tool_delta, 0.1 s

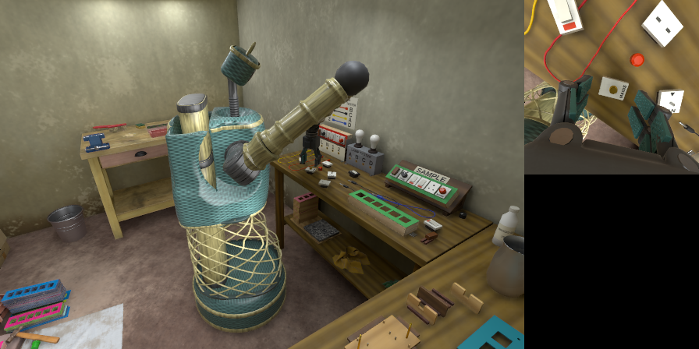R 245 632 1420, 0 100 0, 81 0 -59, 72. Base. Camera 1444, -2 44 90, 100 4 0

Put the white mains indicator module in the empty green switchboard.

R500507499500500496500 B500500500
